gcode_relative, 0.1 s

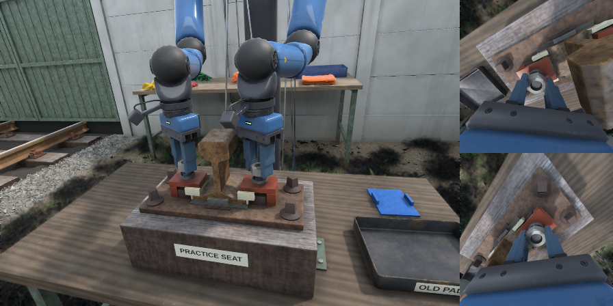R 576 -75 226, 0 0 -100, -58 -82 0, 36. L 573 101 226, 0 0 -100, -58 -82 0, 36. Base. Camera 1072 192 486, -87 -27 -40, -27 96 -7

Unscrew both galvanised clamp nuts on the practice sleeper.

T1 G91 G1 X0.1 Y-0.1 Z0.0 A0.4 B0.5 C0.6 S46.5
T2 G91 G1 X0.0 Y0.0 Z0.0 A0.0 B0.0 C0.6 S46.5
